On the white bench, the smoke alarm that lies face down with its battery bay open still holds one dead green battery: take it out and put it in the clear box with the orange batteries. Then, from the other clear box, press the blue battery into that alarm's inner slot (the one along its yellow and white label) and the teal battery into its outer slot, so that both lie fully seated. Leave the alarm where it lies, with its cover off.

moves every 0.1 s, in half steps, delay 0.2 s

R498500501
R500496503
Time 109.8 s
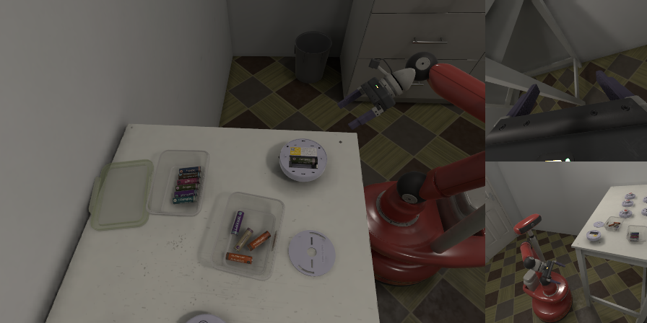C558 R564680399420557480497529596110e672669353

R500484503e500484500
R500470503e500468500
R498458501e500458500
R500448500e498456501
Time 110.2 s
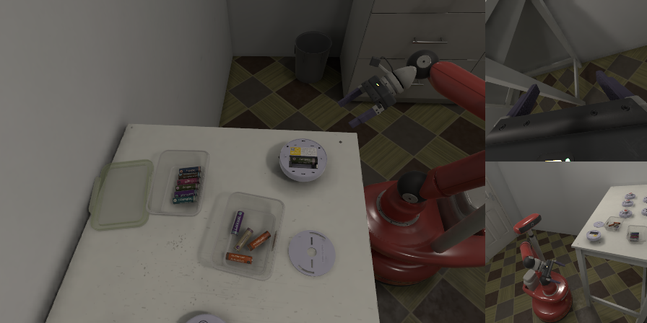C558 R564677399420557480497529596110e672668354

R500450500e498456501
R500456503e500458500
R500458503e498458501
R500460503e500458500
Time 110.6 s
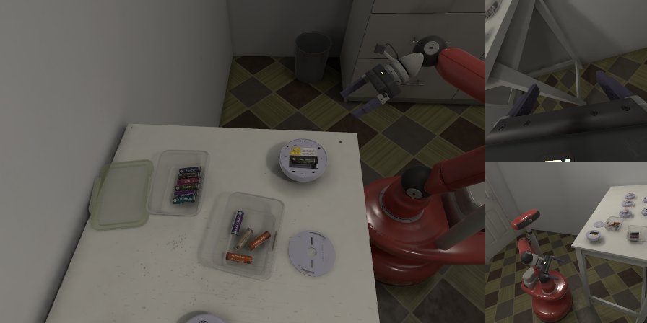C558 R564667399420557480497529596110e671658354

R498460501e500458500
R498460501e500458500
R498458501e500458500
R500464503e502458499
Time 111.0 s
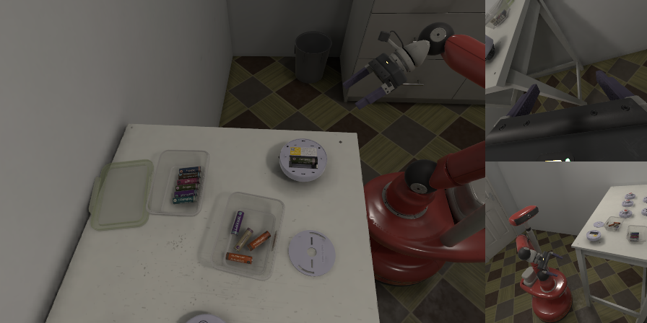C558 R564658399420557480497529596110e671649354

R500476503e503464498
R500490503
hold
hold
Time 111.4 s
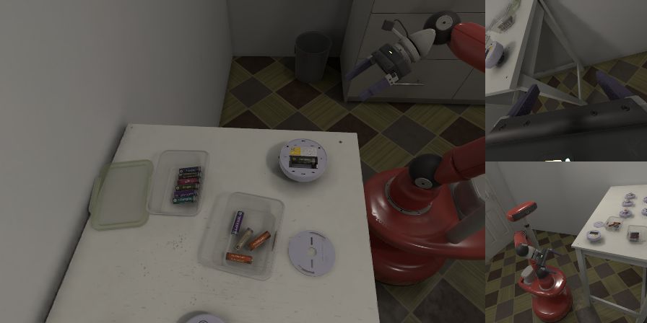C558 R564651399420557480497529596110e672641353

hold
hold
R498494501510494503500
R498488501524486505500
R500480503542474506500
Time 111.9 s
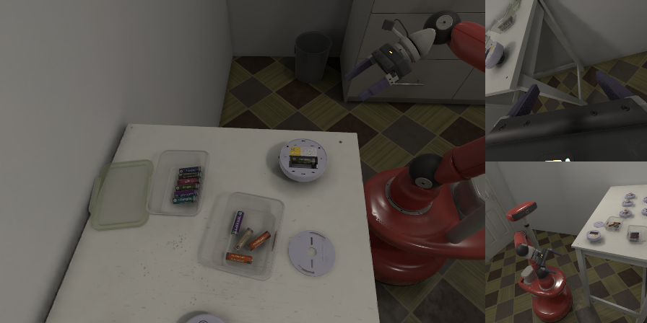C558 R564651399420557480497529596110e672640353

R501472504557464509500
R500470503566458511500
R500470503568456511500
R498470501570454510500
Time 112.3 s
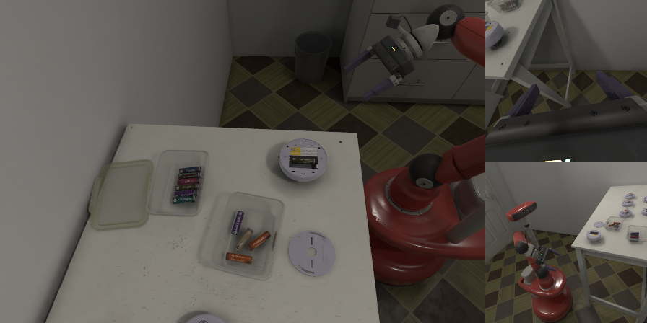C558 R564647400421558482478500598110e673640356

R498472501572452509500
R498474501572452509500
R498476501570452507500
R497478500569452505500
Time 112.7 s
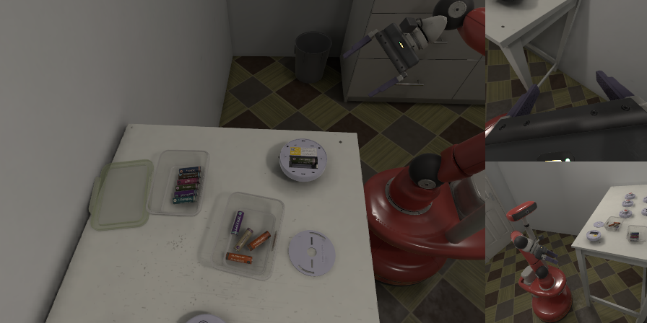C558 R564641399422561487449451571110e675640361

R496478498569450505460
R496480498570450503460
R495482496570450503460
R495482494568450501460
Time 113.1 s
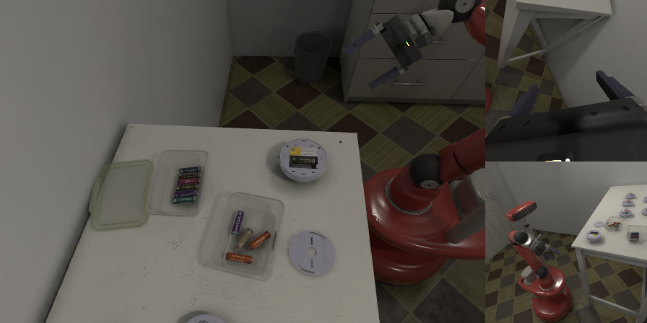C558 R564636399423564492436425515109e676640367

R494484492568450501460
R493486490569448498461
R493486490569448498500
R490486487568448497500
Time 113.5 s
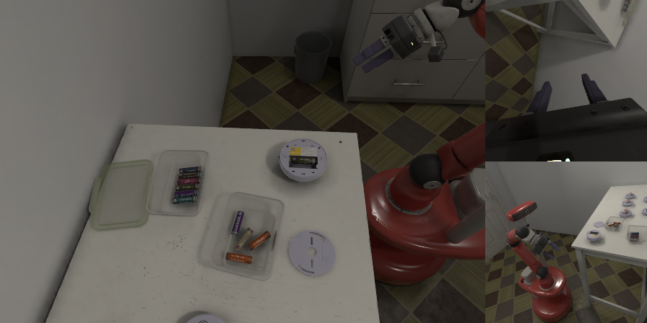C558 R563632398425566497443433452052e676639373

R491488484566446495500
R490490483566446495500
R488490481566446495500
R489492478567446492500
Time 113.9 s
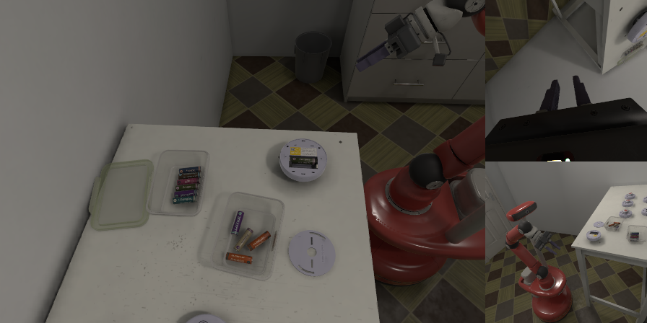C558 R561629394427569502470472409027e674638378

R486492475566446491500e476494525
R485492474564444489500e474492525
R483494470564444489500
R481494469563444487500
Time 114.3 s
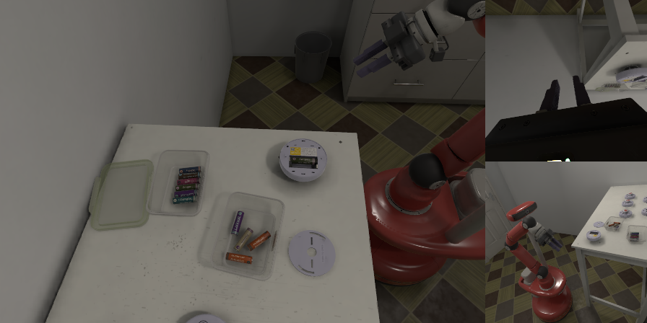C558 R559627390429570508510521403027e670637383

R481494464563444487500
R478496461562444486500
R479496458562444483500
R476498455562442483500
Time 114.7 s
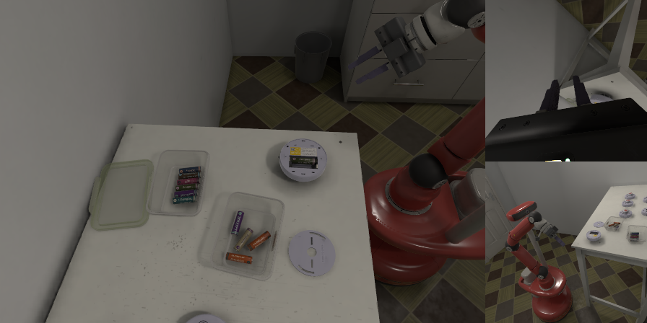C558 R555626382432572513550558436027e664635386

R475498451560442483500
R474498449560442483500
R471498445560442480500
R470498440559442478500
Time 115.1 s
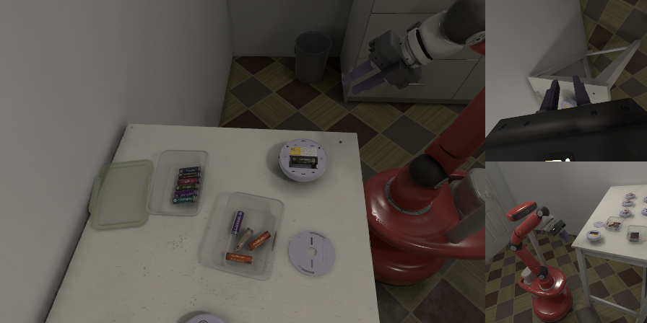C558 R550625372435574518574567494027e655633385

R467498437559440478500
R468498434559440478500
R464498429558440477500
R461500425556440475500
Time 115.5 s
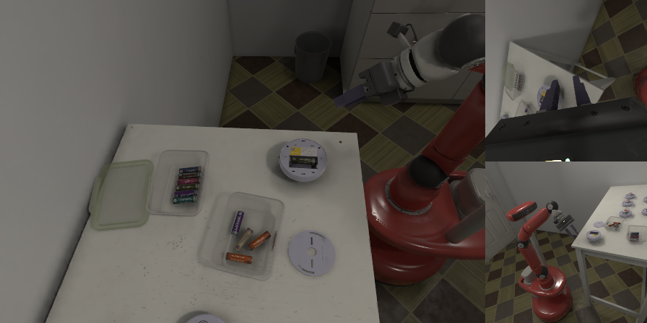C558 R543625359438575523573544553027e642631379

R460500420554440475500
R461498422551442474500
R463498425548448477500
R471500442537460482500
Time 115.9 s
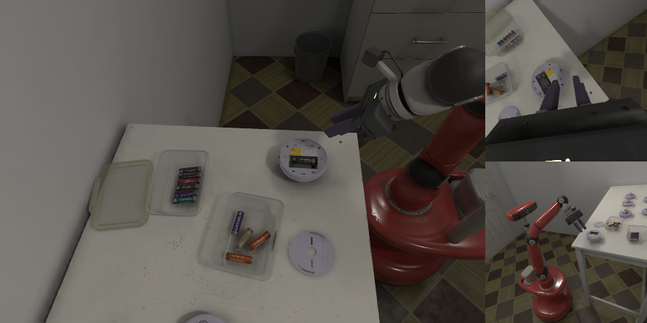C558 R535625342441576528543501590027e626632367

R481500462523474488500
R492498483511486494500
hold
hold
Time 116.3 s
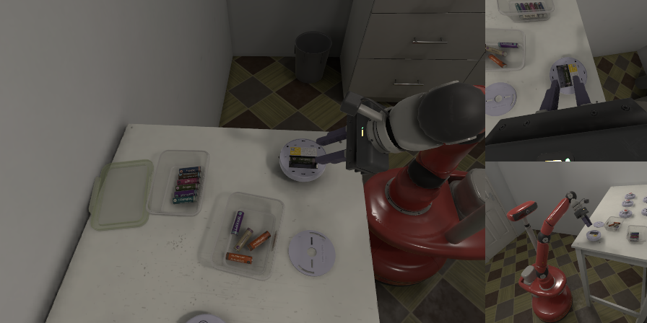C558 R528625329443576531513471595027e611638353

hold
hold
R502498503
R502496503
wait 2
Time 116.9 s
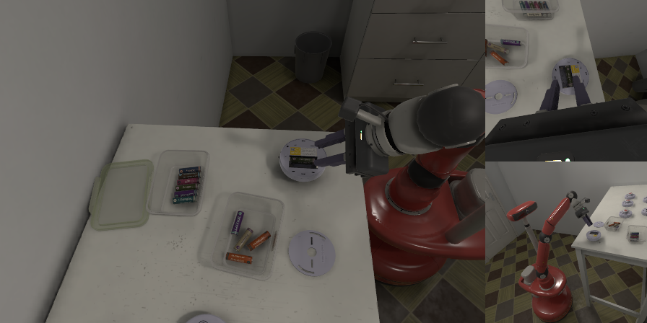C558 R527625328443576531510469595027e611638353

hold
R496506508502500499500
R489516516503502498500
R481526522506502498500
R475532524508502497500
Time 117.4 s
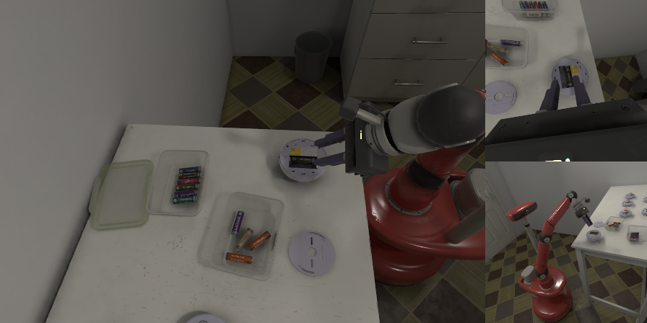C558 R527625329443576531510469594027e610638353

R474534525506502495500
R477534522505502496500
R489528518
R500520510
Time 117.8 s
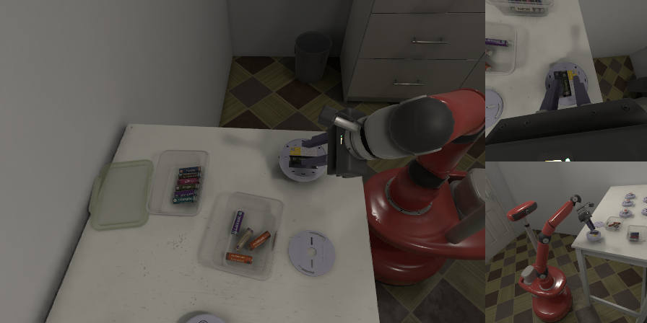C558 R522632333446576536511464593027e610637355

R504512505
R502510503502500499496
R501508504503500500500
R502506506503500500495
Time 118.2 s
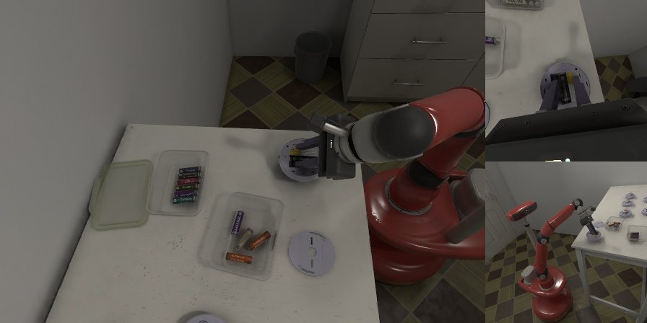C558 R520637336447576537511463592027e613636358

R501506504497500500500
R500506503490500500492
R500504500483500500500
R500504500480500500500
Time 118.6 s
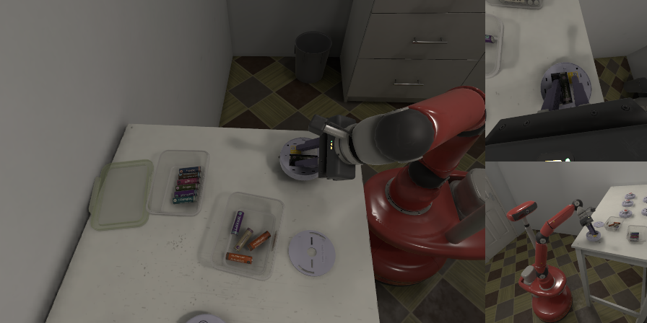C558 R520638336446575538511462592023e614636359

R499504498480500500500
R499504498480500500500
R500504500480500500500
R500504500483500500500
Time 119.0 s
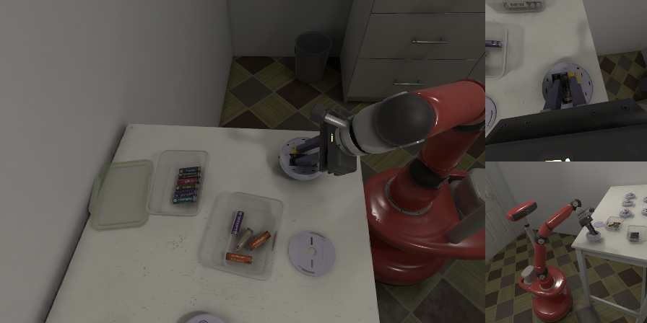C558 R520637336445579528512474596018e615635361

R500504500488500501500
R500506500494500499500
hold
hold
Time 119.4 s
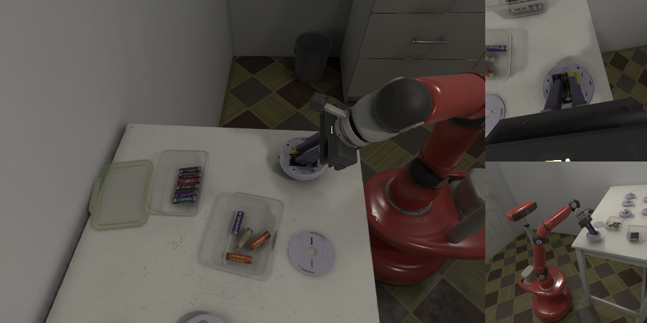C558 R520637336444581519512485598017e617634363

R500500500508500497500
R502498499515502496507
R501498502520500497500
R502500506525500496508
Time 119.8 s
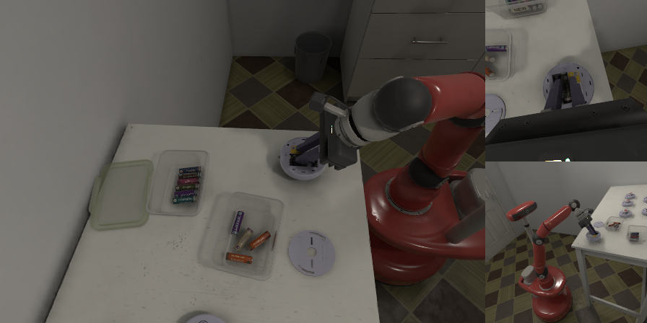C558 R520637336445581520512484598016e616634363

R505502506523500498500
R504504505519500498500
R504502505512500499500
R502502503504500499496
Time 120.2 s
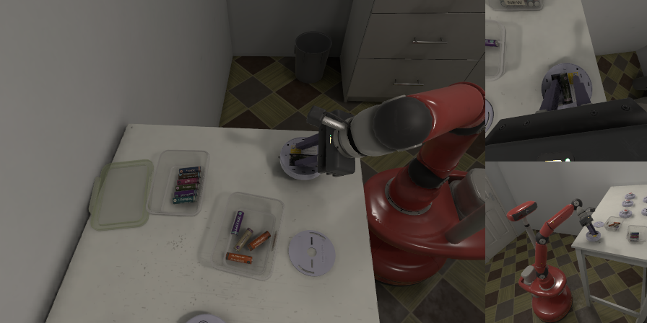C558 R520637336447578534512467594027e614636359

R502504506503500500500
R502508506503500500496
R501506504496500501500
R501504502487500500493
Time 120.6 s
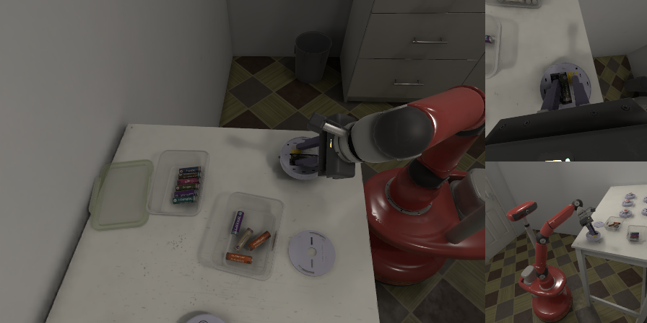C558 R520638337447576538511462592024e614636359

R500504500484500499500
R499504498483500500500
R500504500480500500500
R500504500480502500500
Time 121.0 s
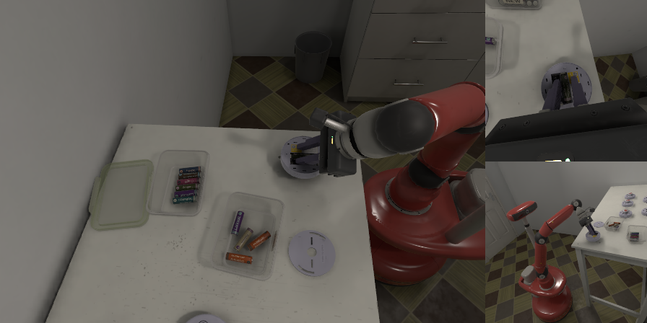C558 R521637337446577534512467594020e615635360

R500504500487502500500
hold
hold
R500500500
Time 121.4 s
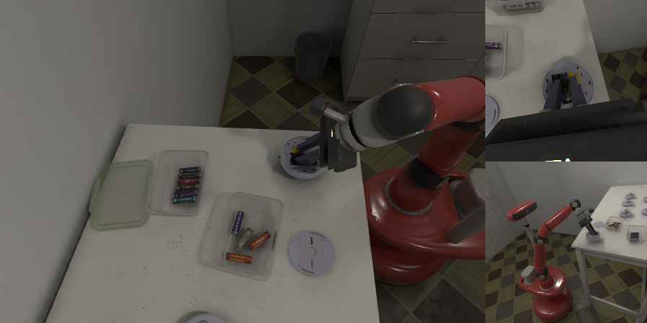C558 R521637337445580525513478597018e616635362

R502496499500498500505
R501498502510498500500
R504500505520500497507
R502502503523500498500
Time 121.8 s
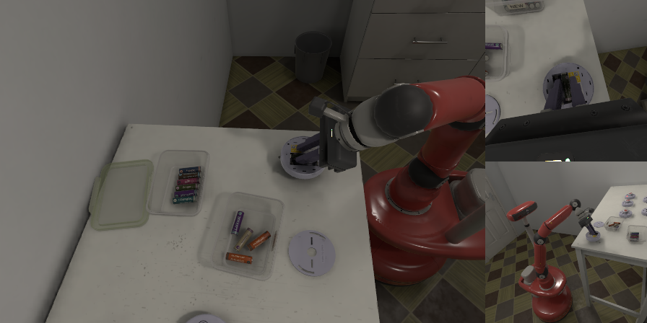C558 R520637336445580525512478597020e616635362

R504502505519500498500
R505502506
R504504505504500499496
R501504504
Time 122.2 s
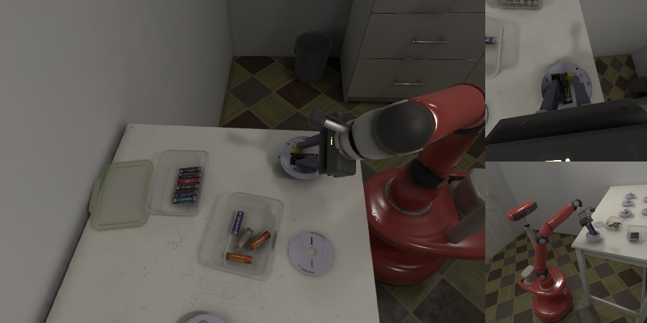C558 R521637337447576536511464593027e614635359

R501506504502500499494
R500506503497500500500
R501506502490500500493
R500504500483500500500
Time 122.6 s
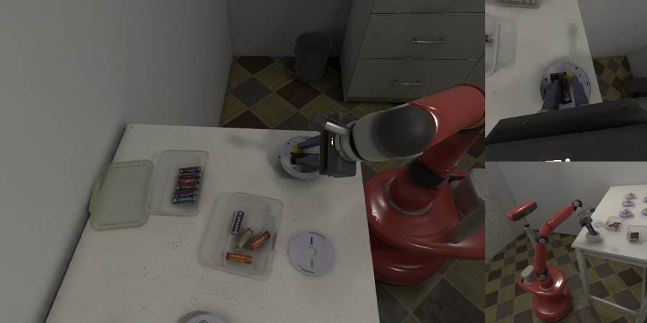C558 R521638338447576538511462592023e615635359

R500504500480502500500
R500504500480502500500
R500504500481500502500
R500504500488500501500
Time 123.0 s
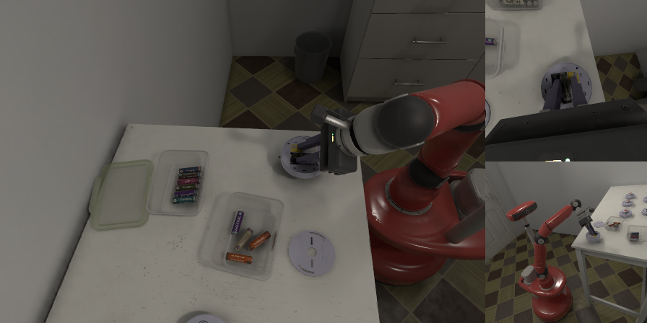C558 R521637337446578531512471595019e616635361

hold
hold
R500500500506498498500
R500498497515498496500
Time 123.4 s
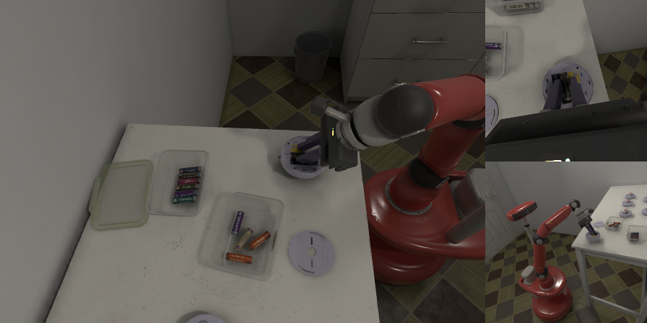C558 R521637337445580525512478597018e617634363

R500498497526498495503
R502500499532500496500
R503502500526500498500
R504502502513500500480
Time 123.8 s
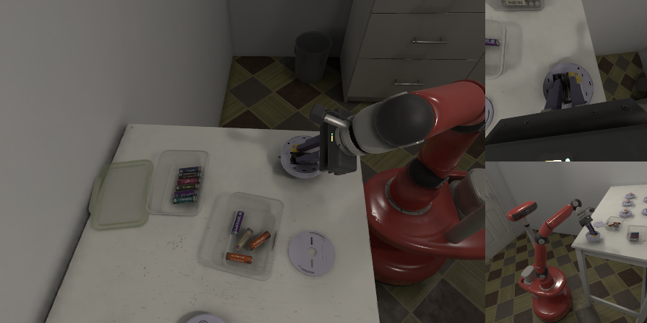C558 R521637336446578533510467594018e614635360

hold
R501502502
R500502500492500499500
R500502500483500500500
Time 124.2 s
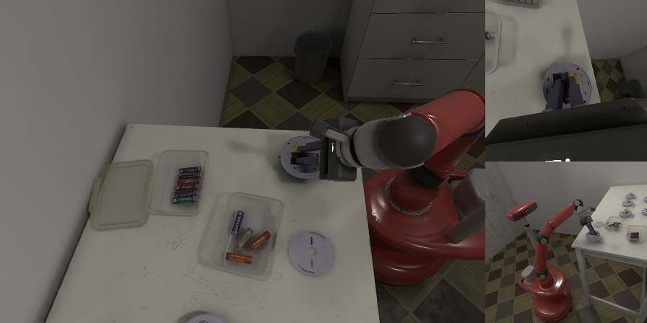C558 R521637336447573542510456589013e613636358

R501500502472500503500
R501500502465500504500
R502498503462500503500
R501498504462500503500
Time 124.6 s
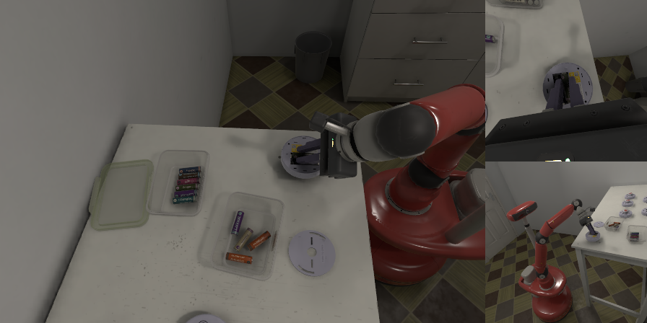C558 R521637336446577534511466594013e615635360

R501498504462500503500
R501498504462500503500
R502498503465500504500
R501498502470500503500
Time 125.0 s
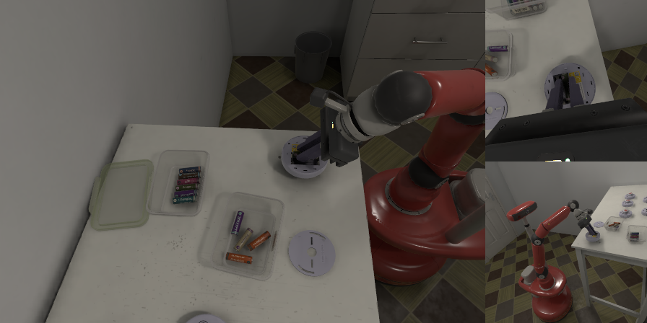C558 R521637337444581515511490599013e619633366

R501494502483500500500
R501490502
R501482502507500500500
R503478500513500500500
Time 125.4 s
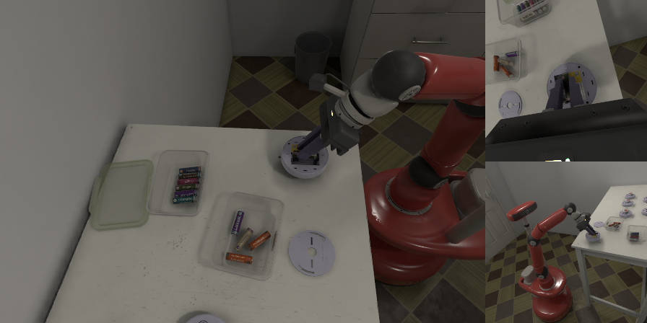C558 R521636337442581495511513598013e624632369

R501484502510500500500
hold
R502498503
hold
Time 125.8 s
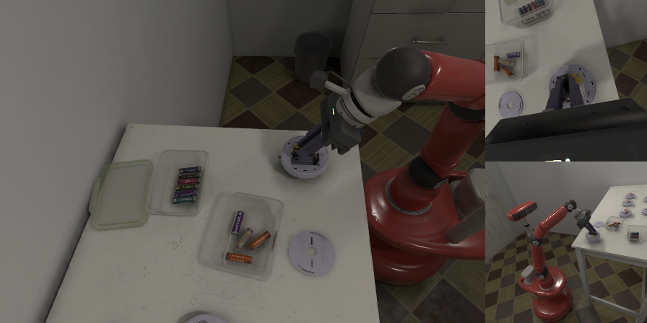C558 R521633337442582501511507599013e620633367

hold
hold
R496494495502500503500
R489488486505498506500
R477482470508494511500
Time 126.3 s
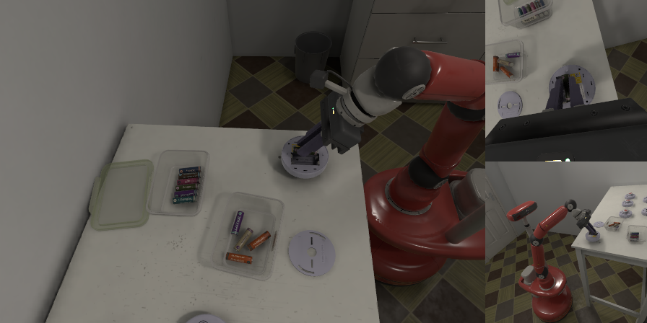C558 R521633337442582501511507599013e620633367

R466480455509490516500
R455486441506486518500
R451492432503484518500
R447498427502484516500
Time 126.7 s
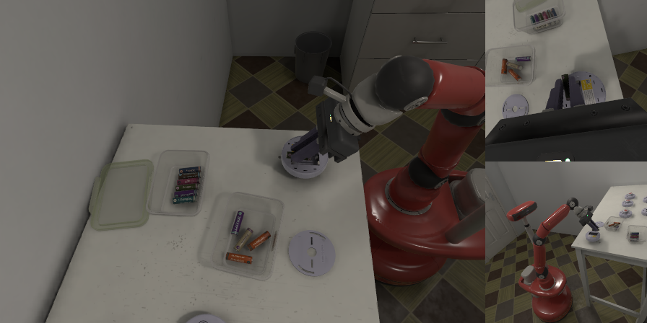C558 R516630331437577503507502600013e615635363

R447504423501484514500
R447504427498486514500
R455504434497486512500
R469502453499490508500
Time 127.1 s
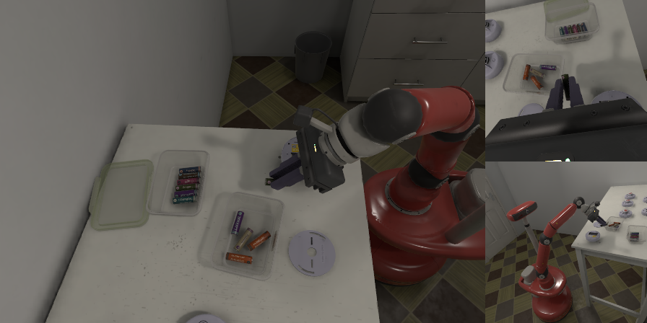C558 R504630315428570496495500600013e605639356

R481500472499494506500
R493498488500496503500
hold
hold
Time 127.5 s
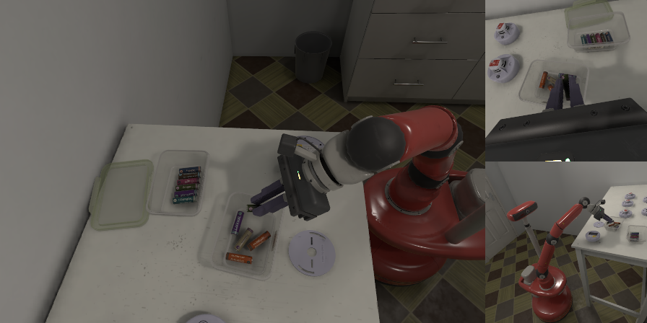C558 R496631303424565490487500599013e598644350

hold
R501510502501502494500
R501522502502506489500
R500538503502508483500
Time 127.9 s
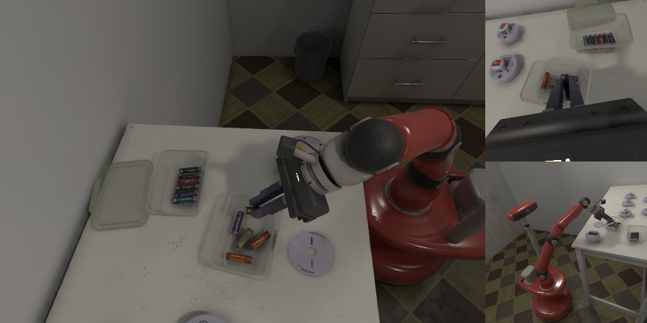C558 R496631303425565490487500599013e598644350

R501548504502510479500
R501546504502508479500
R502538503502504486500
R504524502501502492500
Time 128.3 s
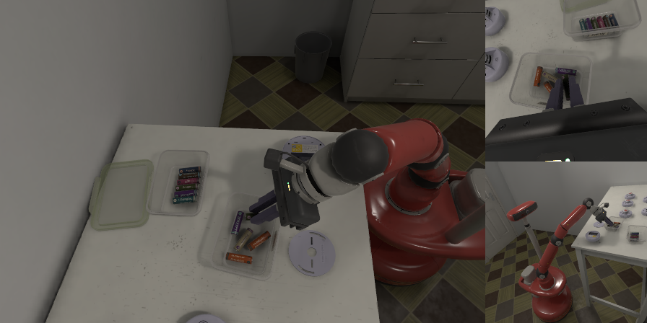C558 R495639303434575495493500600013e592649346

R505512504499502496510
R503508500499500498506
hold
hold
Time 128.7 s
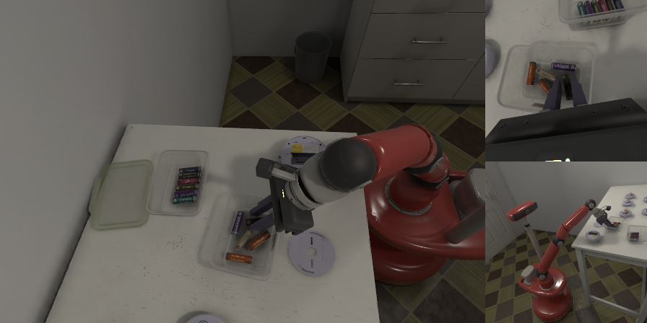C558 R495645303438579496494500600023e589650345

hold
hold
R502504503
R502508503
